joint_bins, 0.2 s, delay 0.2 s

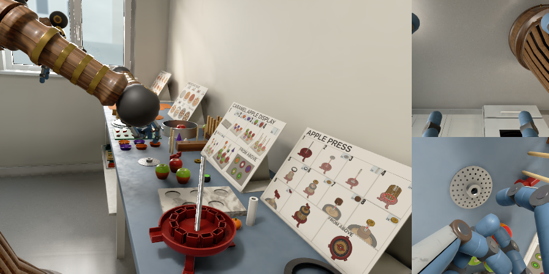R joints 20 60 -97 115 37 -94 128, 560 102 103, 37 7 -93, 77 -58 26, 0, tips 0 34 120, 42 0 179, 0 42 179, 18 0 148. L joints -48 -66 103 139 83 -115 138, 216 601 287, 0 0 -100, 71 -71 0, 195, tips 0 110 179, 110 0 179, 0 -110 179, -110 0 179. Torso joints 450. Base. Camera 341 -1059 479, 38 88 -28, 93 -36 9

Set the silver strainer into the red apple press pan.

128 125 122 121 122 135 128 1 128 128 129 128 128 128 128 128 128 128 128 128 128 128 128 128 128 128 128 255 128 128 128 128 128 128 128 128 128 128 128 128 128 128 128 128
